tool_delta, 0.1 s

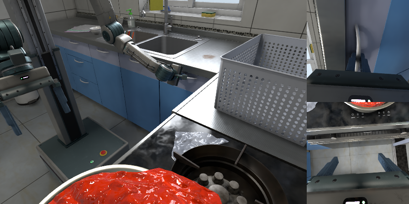R -291 290 372, 30 90 -32, -64 -5 -76, 110. L 157 496 1003, 58 45 68, -29 89 -34, 11. Camera 1222, -2 56 83, 100 4 0

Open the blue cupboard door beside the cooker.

R500500500 L500502499499500500489
